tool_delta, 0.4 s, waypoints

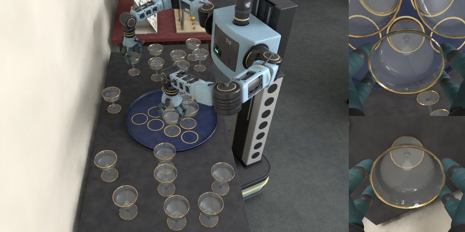R -246 976 1514, 0 100 0, -49 0 -87, 74, tips 18 -45 131, 19 46 131, -19 46 131, -19 -46 131. L -20 975 1033, 0 100 -1, 89 0 -45, 72, tips 19 44 131, 19 -44 131, -19 -44 131, -19 44 131. Base. Camera 1080, -1 69 73, 100 1 0

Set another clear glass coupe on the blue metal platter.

R500500500500500502481t500511499i500481499m500482500r500518500 L500500500500500500520t500510500i500491500m500491500r500510500 B500500500
